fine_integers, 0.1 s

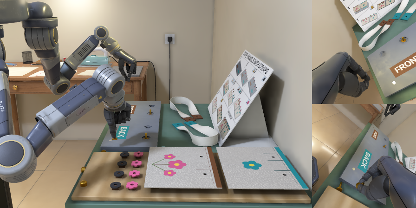R 386 -57 70, -1 5 -100, 0 100 5, 0, tips 15 38 124, 16 54 126, 6 45 63, -10 42 56, -22 42 51. L 372 441 128, 0 0 -100, -100 0 0, 0, tips 12 -39 123, 19 -48 125, 7 -44 68, -10 -42 61, -22 -40 55. Base. Camera 567 -1020 473, -5 95 -30, 100 4 -1
38557,-5654,6955,40,-31337,-727,0,1484,3778,12420,1620,5386,12593,645,4520,6265,-995,4214,5619,-2161,4164,5089,37218,44118,12826,-22242,22173,-36,0,1209,-3898,12285,1940,-4830,12480,652,-4365,6793,-1000,-4152,6088,-2170,-3960,5493,0,0,0

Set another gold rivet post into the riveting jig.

40968,-1313,6918,-18,-31401,-818,0,1671,4811,12089,1802,4187,12128,647,4438,6304,-1020,4302,5568,-2088,4080,5162,37186,44106,12847,-22242,22175,-36,0,1390,-4292,12172,1987,-5037,12477,650,-4365,6828,-1010,-4114,6126,-2115,-3995,5539,-16,12,-1
